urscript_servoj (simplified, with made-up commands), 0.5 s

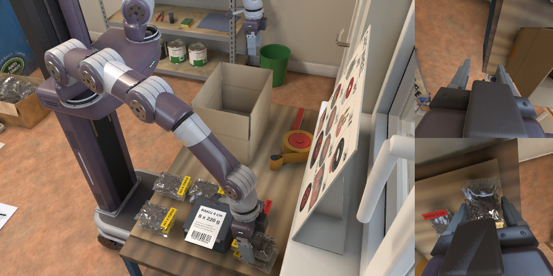R joints 17 80 4 40 0 42 -14, 647 -365 76, 21 -6 -98, -6 -100 5, 75. L joints 22 19 31 90 3 37 -24, 446 338 232, 7 0 -100, 0 -100 0, 60. Torso joints 751. Base. Camera 743 -815 896, -30 66 -69, 93 36 -6
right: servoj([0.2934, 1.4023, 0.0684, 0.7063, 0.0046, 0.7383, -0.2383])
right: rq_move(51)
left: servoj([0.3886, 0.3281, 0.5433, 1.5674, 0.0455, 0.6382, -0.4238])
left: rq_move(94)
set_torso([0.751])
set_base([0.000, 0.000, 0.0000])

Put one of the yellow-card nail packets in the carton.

right: servoj([0.1640, 0.8862, 0.2253, 1.1629, -0.0008, 0.6870, -0.1110])
right: rq_move(73)
left: servoj([0.3887, 0.3274, 0.5438, 1.5682, 0.0451, 0.6373, -0.4235])
set_base([0.000, 0.000, 0.0002])
